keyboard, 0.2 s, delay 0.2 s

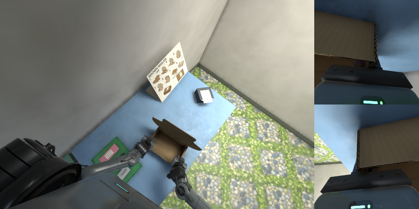R 165 953 -47, 24 90 36, -83 0 56, 13. L -38 948 91, 26 89 38, -83 0 56, 15. Base. Camera 1776, 0 93 36, 100 0 0

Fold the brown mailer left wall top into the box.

R> x10 L> a1 f3 x5
